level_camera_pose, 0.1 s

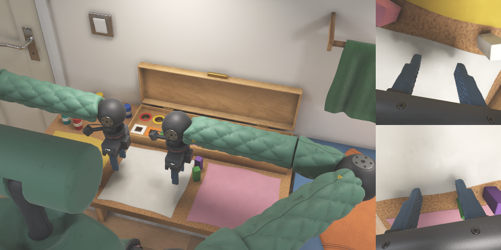R -32 1031 912, 0 100 0, 28 0 96, 49. L -228 1030 971, 0 100 0, 28 0 96, 49. Base. Camera 1882, 0 67 74, 100 0 0
R492758478500600500528500596049 L443757493500600500528500596049 B500500500

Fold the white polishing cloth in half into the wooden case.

R492764477500600500529500596046 L444764492500600500528500596046
